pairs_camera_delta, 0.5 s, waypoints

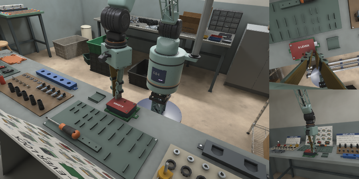R -87 17 807, -5 83 56, -62 -46 63, 14. Base. Camera 1386, 5 -83 -56

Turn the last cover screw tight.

position x=+0 y=+0 z=+0 rotation rx=+2.2 ry=-38.2 rz=-25.9 | base forward=+0 left=+0 turn_left=+0.0
